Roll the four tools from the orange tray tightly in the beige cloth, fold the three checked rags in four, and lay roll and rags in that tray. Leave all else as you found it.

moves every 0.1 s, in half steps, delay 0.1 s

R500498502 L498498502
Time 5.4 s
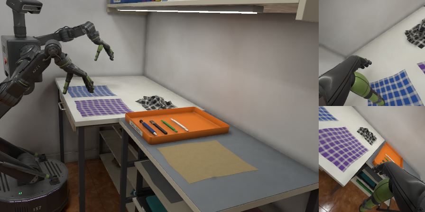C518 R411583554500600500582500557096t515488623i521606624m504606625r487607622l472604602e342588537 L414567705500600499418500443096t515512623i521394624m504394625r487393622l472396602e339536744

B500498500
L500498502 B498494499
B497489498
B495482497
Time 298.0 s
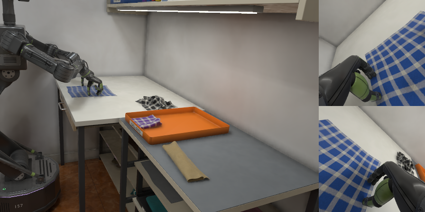C518 R403622685502600501590498543040t512502624i521557626m504557625r490540566l479539560e382572595 L380622741503600501410503457041t512498624i521443626m504443625r490460566l479461559e296572778

hold
hold
L498502500500500502500
hold
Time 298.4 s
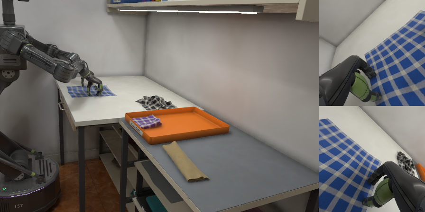C518 R403622685502600501590498543040t512503624i521557626m504557625r490540566l479539560e382572596 L380622741502600501410502457040t511498624i521444626m504443625r490460566l479461559e296572778

L498502500500500502500
hold
L498502498500500502500
hold
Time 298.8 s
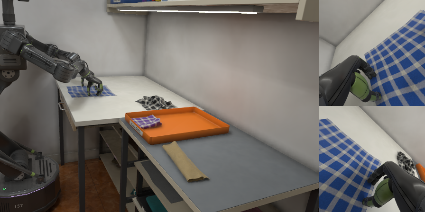C518 R403622685502600501590498543040t512502624i521557626m504557625r490540566l479539560e382572596 L380622741501600501410502457040t511498624i520444625m504443625r490460566l479461559e296571778

hold
Lt503481500
Lt502484501
Lt502486501
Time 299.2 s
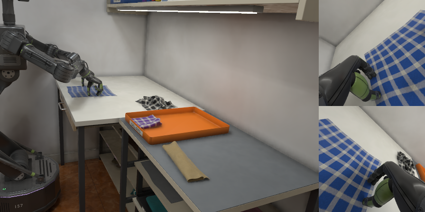C518 R403622685502600501590498543040t512502624i521557626m504557625r490540566l479539560e382572596 L380622741501600501410502457032t513491624i520444625m504443625r490460566l479461559e297571778

Lt502489501
Lt502489500
Lt502487500
Lt502485499
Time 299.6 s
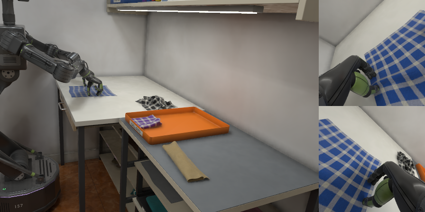C518 R403622685502600501590498543039t512503624i521557626m504557625r490540566l479539560e382572596 L380622741501600501410501457019t514477625i520444626m504443625r490460566l479461559e297571778

Lt502485498
Lt503484497
Lt503485496
Lt501497500
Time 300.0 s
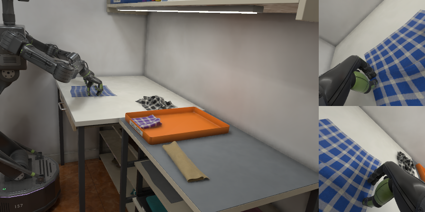C518 R403622685502600501590498543040t512502624i521557626m504557625r490540566l479539560e382572596 L380622741501600501410501457003t517461623i520443626m504443625r490460566l479461559e297571778

Lt500504501
Lt499506502
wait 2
Rt501503500 Lt500503500
Rt503519500
Rt502516501
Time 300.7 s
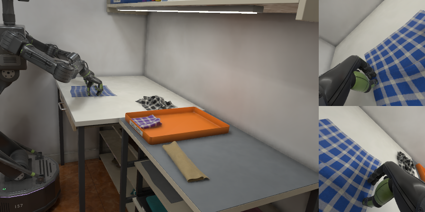C518 R403623685502600501590498543039t512503624i521557626m504557625r490540566l479539560e382572596 L380622741501600501410501457005t516464624i520444625m504443625r490460566l479461559e297571778

Rt502515501
Rt502512501
Rt502513500
Rt502513500
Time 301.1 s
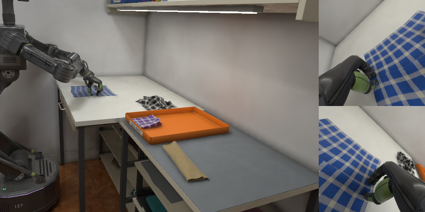C518 R402622685502600501590498543023t514519626i521557626m504557625r490540566l479539560e382572596 L380622741501600501410502457007t516465624i520444625m504443625r490460566l479461559e297571778

Rt502513499
hold
hold
hold
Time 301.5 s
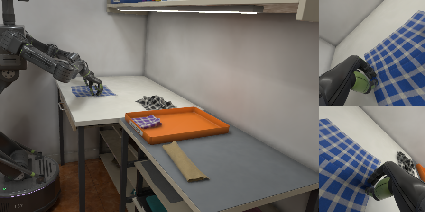C518 R402622685502600501590498543011t515531625i521557626m504557625r490540566l479539560e382572596 L380622741501600501410501457007t516465624i520444625m504443625r490460566l479461559e297571778

hold
Lt500509501
Rt501501500 Lt499514501
Lt499514501
Lt498514501
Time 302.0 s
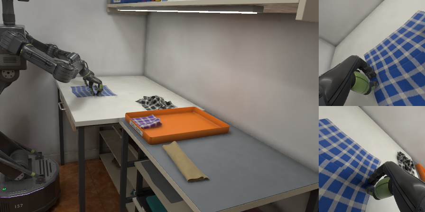C518 R402622685502600501590498543009t515533625i521557626m504557625r490540566l479539560e382572596 L380622741501600501410501457012t516470624i520444625m504443625r490460566l479461559e297571778

Lt498513500
Lt499511500
hold
hold
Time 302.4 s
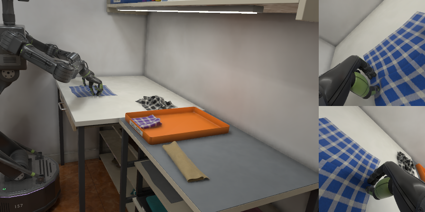C518 R402622685502600501590498543009t516533625i521557626m504557625r490540566l479539560e382572596 L380622741501600501410501457025t514483624i520444625m504443625r490460566l479461559e297571778

Lt500501500
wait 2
Lt502488500
hold
Lt502488500
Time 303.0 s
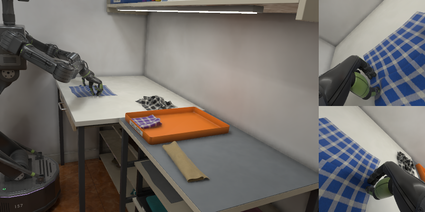C518 R402622685502600501590498543009t516533625i521557626m504557625r490540566l479539560e382572596 L380622741501600501410501457021t514479625i521443626m504443625r490460566l479461559e297571778

hold
hold
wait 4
Rt499506500i503494500m503496500 Lt500493500i503505500m502504500
hold
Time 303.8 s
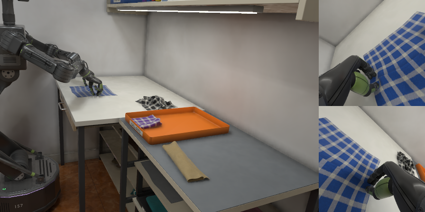C518 R402622685502600501590498543009t516533625i521557626m504557625r490540566l479539560e382572595 L380622741501600501410501457016t515474625i521443626m504443625r490460566l479461559e297571778

Rt499506500i502493499m502495500 Li502506500m502505500
Rt500506500i500493498m500494500 Lt500494500i501506499m501505500
Rt500507499m500494499 Lt500494500i500505499m500505500
Rt500505499i500497499m500498499 Lt500494500m500505500
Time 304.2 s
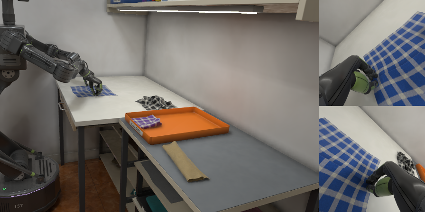C518 R402622685502600501590498543000t515538626i524551626m507552626r490540566l479539560e382572596 L380622741501600501410501457002t515466625i524450626m506449626r490460566l479461559e297571778

Rt501511496i498494498m499495497r500500499l500500499 Lt500493500
Rt502518494i497491497m499492496r500500497l500500497 Lt501492499
Rt502522492i496489496m499489495 Lt501495499
Rm499490495r500500497 Lt501489496i499504498m499506497r500500499l500500499
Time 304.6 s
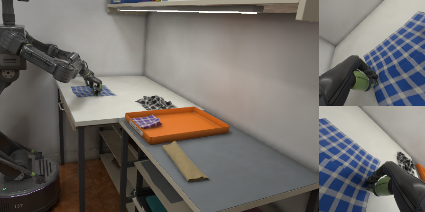C518 R402622685502600501590498543000t515539625i524550626m506552626r490540565l479539559e382572596 L380622741501600501410501457000t514464626i524452625m507451626r490460566l479461559e297571778

Ri497490496r500500497l501501497 Lt502483494i498507497m499509496r500500497l500500497
Lt502479492i497508496m498510494
Rr500500497 Li498506497r500500497
Rr500500497l500500498 Lr500500497l501499498
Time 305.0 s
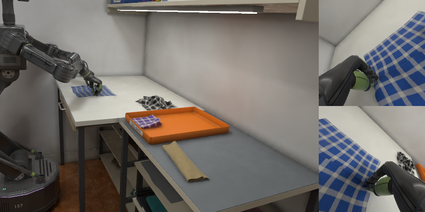C518 R403622685502600501590498543000t514539625i524549625m507551626r491540561l479540555e382572596 L380622741501600501410501457000t514459624i523455624m506455625r490460564l479461557e297571778

Rl500500498 Lm502506497r500500497l501499498
Rr499501497l500500498 Lr500500497l501499498
Rl500501498 Lr500500497l500500498
L498502500l500500498
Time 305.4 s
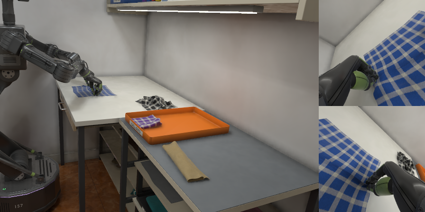C518 R402622685502600501590498543000t514539625i524549625m507551626r490541557l479540553e382572596 L380622741501600501410501457000t515457623i525454624m505456624r490460560l479460554e297571778

Rr500501499l500501499 Lr500499497l500500498
R498500498r500502499 L498500500l500499498
R498496500 L498494498
R498488500 L498486498r499499499
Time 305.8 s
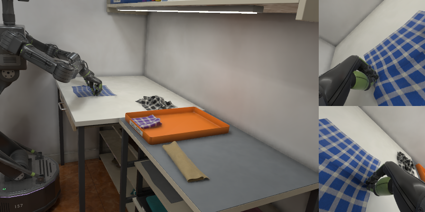C518 R402622685502600501590498543000t514539625i524549625m507551626r490542556l478542551e382572596 L380622741501600501410501457000t515457623i525454624m505456624r490459557l479459552e297571778

R498478500e506486501 L499478496l500499499
R496470501e507482504 L497472495r500499499
R496470501 L497470495r500498499
R498474502 L498474498500500498500
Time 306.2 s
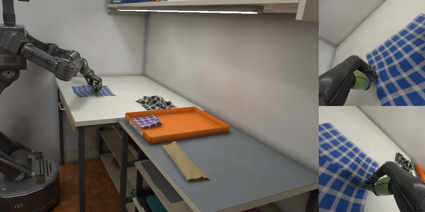C518 R402618685502600501590498543000t514539625i524549625m507551626r490543556l478542551e383569596 L380618740501600501410501457000t515455623i525453624m505456624r490458556l478458551e297570779

R498482502 L500480498
R498486502 L498486498
hold
hold
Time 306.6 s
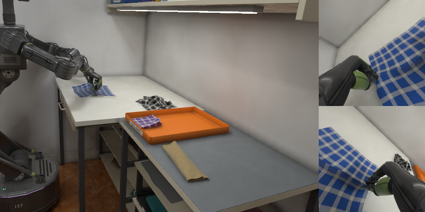C518 R402615686502600501590498543000t514539625i524549625m507551626r490543556l478542551e384568596 L380614740502600501410502457000t515455623i525453624m505456624r490457556l478458551e298569779

hold
hold
R498492500 L498496498t502491496i497505498m500503497r500500501l500500501e506492501
R497482497 L499492496t501506500i500492502m502488502r500502503l500500503
R495472497 L501488496t501520502i500476502m501474502r500501505l501502506
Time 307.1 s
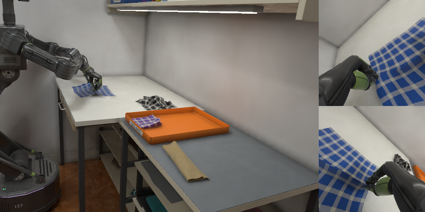C518 R402614686502600501590498543000t514539625i524549625m507551626r490543556l478542551e384568596 L380614740502600501410502457000t515455623i525452625m505456624r490457556l478458551e298568779

R495464497 L499486494t500528502i501471501m501466504r500502505l501503507
R495462497 L500484492i499479499m501477500r500501504
R495462497500502502500 L500484492i499489499m500489499r500500502
R495462497 L499484494r500500502l500500502
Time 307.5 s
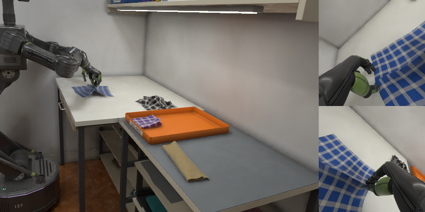C518 R401607685502600501590498543000t514539625i524549625m507551626r490543556l478542551e385565596 L380611738502600501410502457041t515481625i525425626m506424626r490459562l479461558e299567779

R495462497500500500500e506478499 L499484494r500500502
R497470497 L499488496r500501503
R497478497 L499490496r500500502
hold
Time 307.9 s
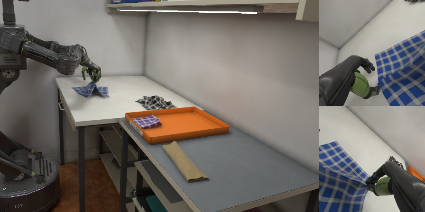C518 R401600684502600501590498543000t514539625i524549625m507551626r490543556l478542551e386561596 L380609737502600501410502457046t515484625i524423626m506423625r490460566l479461560e300566779

hold
R498498500
hold
R498496498
R493492494500502500500 L501500496500504500500
R488488491500506500500 L502500492500508500500
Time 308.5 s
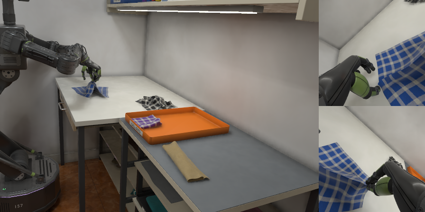C518 R400599684502600501591498542000t514539625i524549625m507551626r490543556l478542551e386561596 L381609737502600501409502458046t515484625i524423626m506423625r490459566l479461560e300566779

R482482488500510500500 L504500489500512500500
R479476485500512500500 L505500487500516500500
R475474482500512500500 L507500485500518500500
R475476482500512500500 L507500485500518500500
